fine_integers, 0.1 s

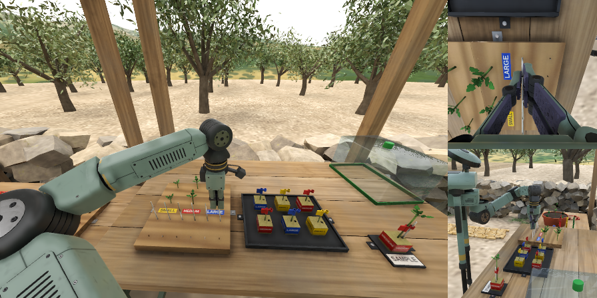R 585 -139 91, 0 0 -100, -92 39 0, 2. Base. Camera 242 -32 478, 83 -32 -46, -35 -94 0
58455,-13877,9110,-17292,26184,-27,190,0,0,0

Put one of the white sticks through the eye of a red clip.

58455,-13877,9510,-17293,26193,-38,0,-11,30,1
